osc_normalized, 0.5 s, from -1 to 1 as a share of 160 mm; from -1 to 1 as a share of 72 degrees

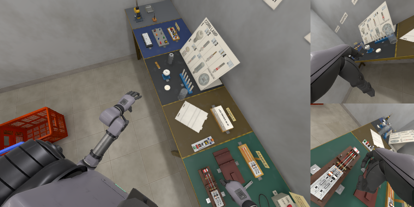R 246 -424 77, 4 -13 -99, 55 83 -9, 12, tips 16 27 109, 23 65 110, 5 44 74, -11 40 66, -27 38 59. L 380 290 160, 34 0 -94, -94 0 -34, 96, tips 15 12 123, 26 -105 124, 5 -106 125, -16 -106 122, -40 -102 103. Base. Camera 208 29 885, 31 19 -93, 52 -85 0

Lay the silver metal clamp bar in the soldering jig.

[0.079, -0.150, 0.001, -0.032, -0.112, -0.413, 0.74, 0.000, 0.000, 0.000, 0.000, 0.000, 0.000, 0.000, 0.000, 0.000, 0.000, 0.000, 0.000, 0.000, 0.000, 0.000, 0.000, 0.000, 0.000, 0.000, 0.000, 0.000, -1.00, 0.000, 0.000, 0.000, 0.000, 0.000, 0.000, 0.000, 0.000, 0.000, 0.000, 0.000, 0.000, 0.000, 0.000, 0.000, 0.000, 0.000, 0.000]
